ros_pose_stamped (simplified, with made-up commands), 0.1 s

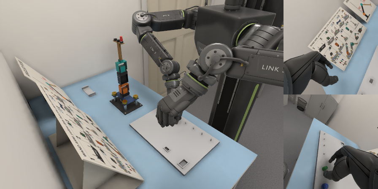R 329 123 34, -1 0 -100, 13 99 0, 15, tips 12 20 104, 13 59 105, 5 36 63, -8 34 56, -18 33 50. L 473 338 213, 0 0 -100, -100 0 0, 14, tips 13 -21 105, 13 -58 105, 6 -36 62, -8 -34 56, -18 -33 50. Base. Camera 634 656 557, -21 -79 -57, -96 29 -4
right_pose: {position: {x: 0.3285, y: 0.1234, z: 0.0337}, orientation: {x: -0.066, y: -0.998, z: 0.000, w: 0.003}}
right_gripper: {position: 0.0149}
right_thumb: {thumb_x: 0.0124, thumb_y: 0.0201, thumb_z: 0.1044}
right_index: {index_x: 0.0131, index_y: 0.0588, index_z: 0.1052}
right_middle: {middle_x: 0.0052, middle_y: 0.0363, middle_z: 0.0627}
right_ring: {ring_x: -0.0083, ring_y: 0.0339, ring_z: 0.0556}
right_little: {little_x: -0.0175, little_y: 0.0328, little_z: 0.0499}
left_pose: {position: {x: 0.4727, y: 0.3382, z: 0.2130}, orientation: {x: -0.707, y: 0.707, z: 0.001, w: 0.000}}
left_gripper: {position: 0.0139}
left_thumb: {thumb_x: 0.0125, thumb_y: -0.0206, thumb_z: 0.1047}
left_index: {index_x: 0.0126, index_y: -0.0578, index_z: 0.1054}
left_middle: {middle_x: 0.0055, middle_y: -0.0364, middle_z: 0.0622}
left_ring: {ring_x: -0.0080, ring_y: -0.0340, ring_z: 0.0560}
left_little: {little_x: -0.0176, little_y: -0.0329, little_z: 0.0498}
base: {forward: 0.0000, left: 0.0000, turn_left: 0.000}

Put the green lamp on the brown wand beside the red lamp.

right_pose: {position: {x: 0.3285, y: 0.1233, z: 0.0192}, orientation: {x: -0.067, y: -0.998, z: 0.000, w: 0.002}}
right_gripper: {position: 0.0147}
right_thumb: {thumb_x: 0.0123, thumb_y: 0.0201, thumb_z: 0.1044}
right_index: {index_x: 0.0130, index_y: 0.0590, index_z: 0.1053}
right_middle: {middle_x: 0.0052, middle_y: 0.0363, middle_z: 0.0628}
right_ring: {ring_x: -0.0084, ring_y: 0.0339, ring_z: 0.0557}
right_little: {little_x: -0.0178, little_y: 0.0327, little_z: 0.0490}
left_pose: {position: {x: 0.4726, y: 0.3382, z: 0.2131}, orientation: {x: -0.707, y: 0.707, z: 0.001, w: 0.000}}
left_gripper: {position: 0.0136}
left_thumb: {thumb_x: 0.0124, thumb_y: -0.0207, thumb_z: 0.1046}
left_index: {index_x: 0.0131, index_y: -0.0581, index_z: 0.1055}
left_middle: {middle_x: 0.0055, middle_y: -0.0363, middle_z: 0.0617}
left_ring: {ring_x: -0.0080, ring_y: -0.0336, ring_z: 0.0552}
left_little: {little_x: -0.0174, little_y: -0.0329, little_z: 0.0499}
